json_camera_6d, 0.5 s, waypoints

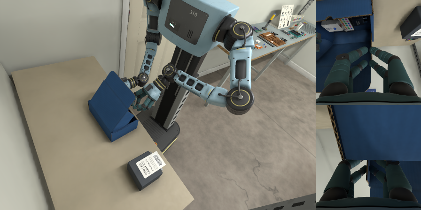R -278 -72 898, -84 34 -42, 53 70 -48, 0, tips 19 -7 131, 19 6 131, -19 7 130, -19 -6 130. L -101 6 792, -73 67 14, 55 69 -47, 2, tips 19 10 130, 19 -9 131, -19 -9 130, -19 9 131. Base. Camera 811, 21 -62 -75
{"right": {"position": [-0.278, -0.072, 0.898], "rotation": [-0.134, 0.625, 0.769, 0.529, 0.701, -0.478], "gripper": 0.000, "thumb": [0.019, -0.007, 0.131], "index": [0.019, 0.006, 0.131], "middle": [-0.019, 0.007, 0.130], "ring": [-0.019, -0.006, 0.130]}, "left": {"position": [-0.101, 0.006, 0.792], "rotation": [0.412, 0.266, 0.871, 0.552, 0.688, -0.471], "gripper": 0.002, "thumb": [0.019, 0.010, 0.130], "index": [0.019, -0.009, 0.131], "middle": [-0.019, -0.009, 0.130], "ring": [-0.019, 0.009, 0.131]}, "base": [0.000, 0.000, 0.000]}

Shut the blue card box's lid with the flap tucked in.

{"right": {"position": [-0.279, -0.073, 0.898], "rotation": [-0.133, 0.628, 0.767, 0.527, 0.700, -0.482], "gripper": 0.000, "thumb": [0.019, 0.009, 0.123], "index": [0.018, -0.016, 0.117], "middle": [-0.020, -0.014, 0.118], "ring": [-0.020, 0.013, 0.118]}, "left": {"position": [-0.097, -0.084, 0.753], "rotation": [0.837, 0.505, 0.212, -0.080, 0.496, -0.865], "gripper": 0.039, "thumb": [0.019, 0.032, 0.131], "index": [0.019, -0.032, 0.131], "middle": [-0.019, -0.032, 0.131], "ring": [-0.019, 0.032, 0.131]}, "base": [0.000, 0.000, 0.000]}
